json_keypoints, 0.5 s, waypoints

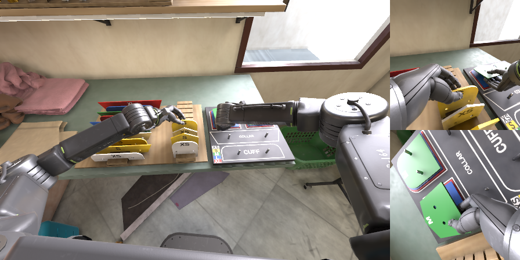R 635 -81 65, 90 21 -37, -27 -37 -89, 0, tips 14 35 103, 18 46 105, 4 42 105, -11 38 102, -23 41 92. L 540 90 127, 9 -66 -75, -99 -13 0, 8, tips 12 -30 105, 20 -50 105, 5 -49 105, -8 -33 56, -18 -33 50. Base. Head 4 51. Camera 130 7 582, 63 5 -78, 8 -100 0
{"right": {"points": [526.3, -106.2, 109.7, 637.5, -76.8, 74.2, 632.0, -84.3, 56.4], "thumb": [13.8, 34.5, 103.0], "index": [17.7, 46.2, 105.2], "middle": [3.5, 42.3, 104.6], "ring": [-10.7, 38.5, 101.9], "little": [-23.2, 41.2, 92.2]}, "left": {"points": [529.8, 169.4, 216.4, 526.5, 88.4, 126.8, 553.9, 92.0, 126.9], "thumb": [12.3, -29.5, 104.8], "index": [19.6, -50.2, 105.1], "middle": [5.2, -49.4, 105.3], "ring": [-8.0, -33.5, 55.6], "little": [-17.9, -32.6, 49.7]}, "base": [0.0, 0.0, 0.000], "head": [0.076, 0.890]}

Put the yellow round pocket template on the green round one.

{"right": {"points": [538.3, -103.9, 117.1, 639.6, -77.0, 57.8, 630.4, -85.0, 41.9], "thumb": [11.6, 63.7, 85.9], "index": [15.8, 24.0, 92.8], "middle": [4.3, 32.5, 98.6], "ring": [-10.0, 36.2, 100.7], "little": [-23.3, 42.8, 92.1]}, "left": {"points": [530.1, 164.2, 208.2, 530.8, 83.8, 118.6, 550.6, 86.4, 118.7], "thumb": [12.9, -37.9, 103.4], "index": [19.6, -43.9, 105.1], "middle": [5.2, -44.6, 104.9], "ring": [-8.1, -33.7, 54.5], "little": [-17.5, -32.6, 49.0]}, "base": [-0.5, 0.4, 0.000], "head": [0.078, 0.890]}
